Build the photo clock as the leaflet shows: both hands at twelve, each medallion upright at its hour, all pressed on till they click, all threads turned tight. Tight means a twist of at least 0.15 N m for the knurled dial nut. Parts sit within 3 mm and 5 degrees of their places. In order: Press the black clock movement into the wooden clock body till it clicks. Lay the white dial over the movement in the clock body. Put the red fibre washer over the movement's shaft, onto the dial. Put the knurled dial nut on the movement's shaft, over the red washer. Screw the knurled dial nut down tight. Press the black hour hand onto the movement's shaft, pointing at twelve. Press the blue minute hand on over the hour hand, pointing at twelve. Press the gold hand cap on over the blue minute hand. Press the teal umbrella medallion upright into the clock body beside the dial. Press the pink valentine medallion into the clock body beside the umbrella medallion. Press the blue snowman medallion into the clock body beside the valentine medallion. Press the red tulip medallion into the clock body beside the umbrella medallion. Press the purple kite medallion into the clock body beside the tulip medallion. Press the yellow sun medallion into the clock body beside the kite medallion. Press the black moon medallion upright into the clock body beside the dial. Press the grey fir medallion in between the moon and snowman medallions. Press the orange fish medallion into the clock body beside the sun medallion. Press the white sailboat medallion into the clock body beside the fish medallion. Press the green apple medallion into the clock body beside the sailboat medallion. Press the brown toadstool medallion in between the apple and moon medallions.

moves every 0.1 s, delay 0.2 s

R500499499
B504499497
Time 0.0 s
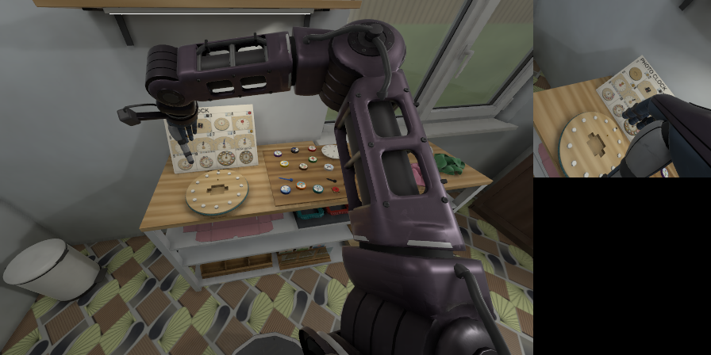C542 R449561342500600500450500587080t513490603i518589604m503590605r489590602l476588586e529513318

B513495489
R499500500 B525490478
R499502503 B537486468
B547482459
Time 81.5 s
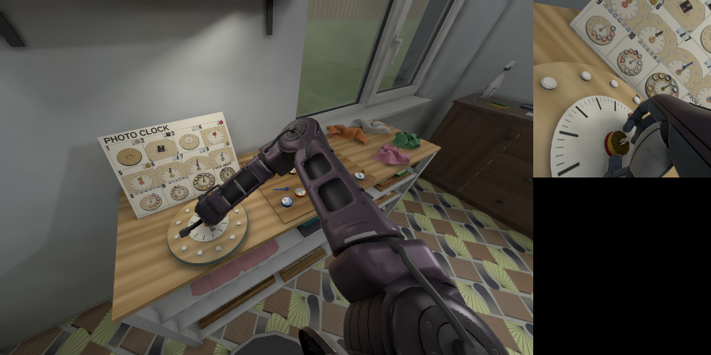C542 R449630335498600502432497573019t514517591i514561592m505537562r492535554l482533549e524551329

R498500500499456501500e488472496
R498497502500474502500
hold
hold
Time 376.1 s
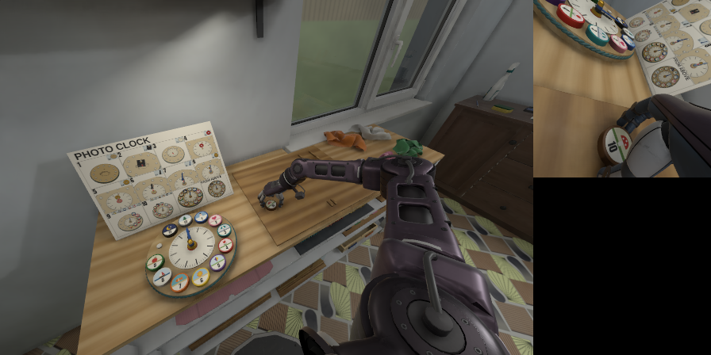C542 R503634358500600500400500510053t513507605i520573606m505572605r492534556l482533550e572564317

Rt500504500i500496500m500495500
Ri500495500m500495500
Rt500499500i500495500m501500500
Rt500500499i501500500m500499500
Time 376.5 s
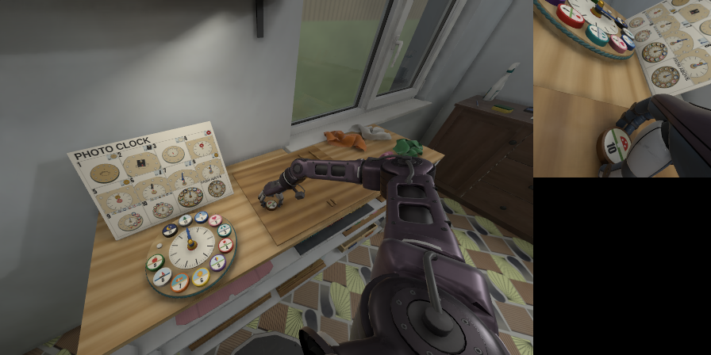C542 R503633358500600500400500510043t513511605i520567605m505566605r492534556l482533550e572564317

Rt500509499i500497500m500496499r500500499l500500499
Rt501518497i499494499m500492498r500500497l501500498
Rt502522496i499490498m500489497
R499495499l501500498
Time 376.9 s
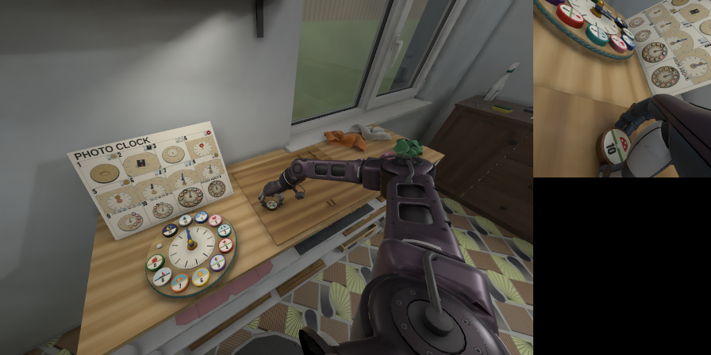C542 R503633358500600500400500510041t513512604i520566606m505566605r492534555l482533550e572564317

R499486499t501521496i499488498m500488497r500500498l501500498
R499477499r500500498
R500472499r500500498l500500498
R500476499
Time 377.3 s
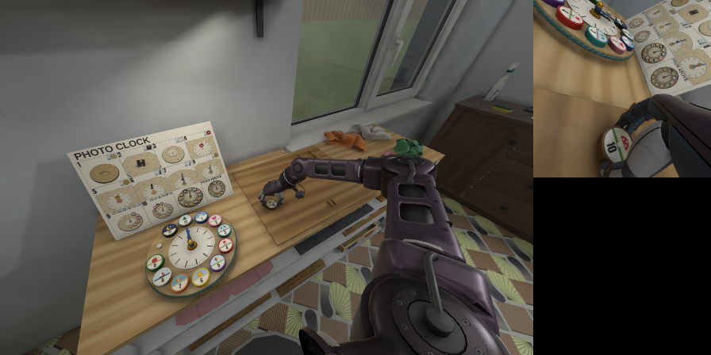C542 R503630358500600500400500510038t513513604i520564605m505564605r492534552l483533547e573562317

R500486499t502522495i499491498r500500498l500500498
hold
hold
Ri499490499r500501498l500501498
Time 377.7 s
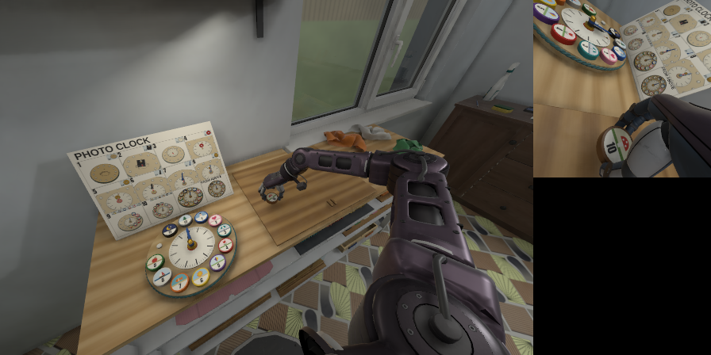C542 R503623358500600500400500510038t513513604i520564605m505564605r492533550l482533545e574560316

R497499498
R487498493500501500500
R473496487500502500500e490495507
R455494479501503500500r499501499l500501500e482491512
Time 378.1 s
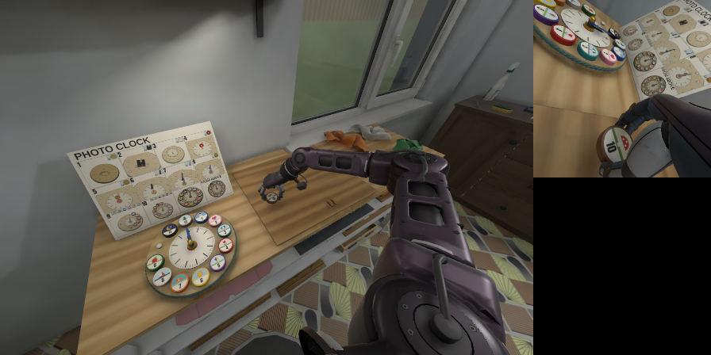C542 R503623357500600500400500510038t513513604i520564605m505564605r492534548l482534543e574560317

R442492472501504500500
R435492467500505500500
R434492466500505500500
R433491466500505500500
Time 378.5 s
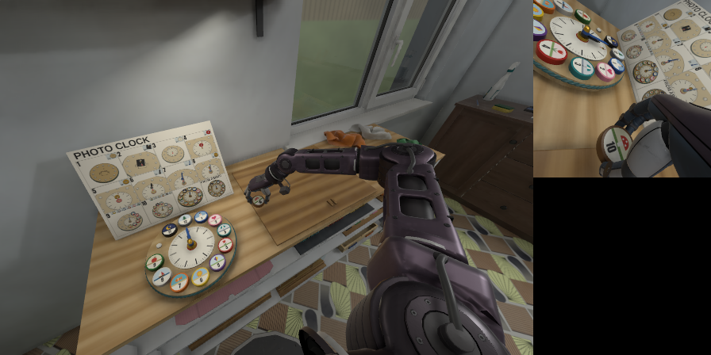C542 R485620349500600500401500514038t513513604i520564605m505564605r491535547l482535543e564557322

R433489466500505500500
R433490466500506501500e442497512
R433495466500506501500
R433499467500506501500
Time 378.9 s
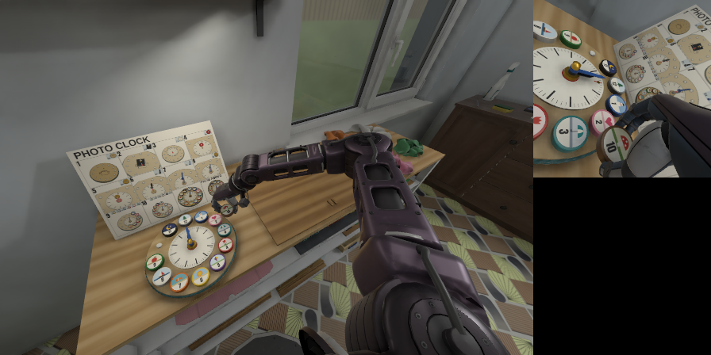C542 R459617336501600500402501520038t513513604i520564605m505564605r491535547l482535543e543555329

R433502466500505501500
R435508466500505500500e434510492
R440514469500505500500e436512486
R454515476
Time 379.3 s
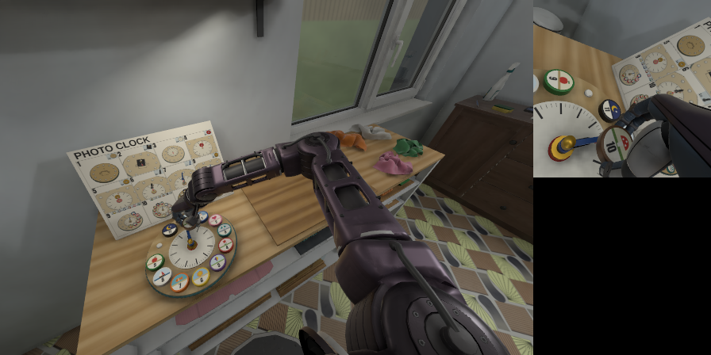C542 R433617323500600500404500527038t513513604i520564605m505564605r491535547l482535543e517558328

R468512483501503501500
R485507491
R494503497
R499500500500500500500
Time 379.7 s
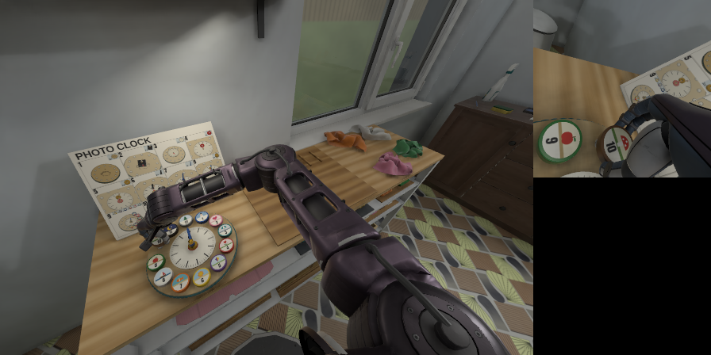C542 R416623315500600500405500532038t513513604i520564605m505564605r491535547l482535543e503563324

hold
hold
hold
R500507500495499500500
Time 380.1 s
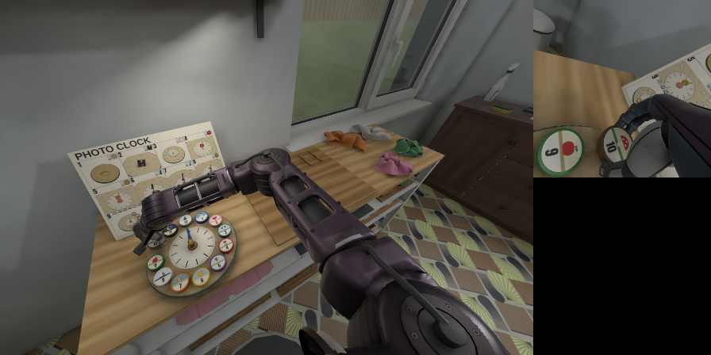C542 R416623315500600500405500532038t513513604i520564605m505564605r491535547l482535543e502563323

R500514501491499500500
R500516501492499500500
R500512499
R500507498
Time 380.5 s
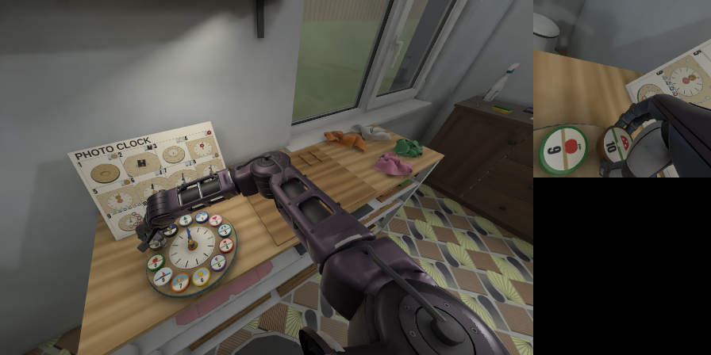C542 R416627315500600492405503531038t513513604i520564605m505564605r491535547l482535543e503566323

hold
R500500499
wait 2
R500500499500500499500t500511498i499495499m500495499
R500501499t500501500i500499500m500499500
Rt500498500i500502500m500502500
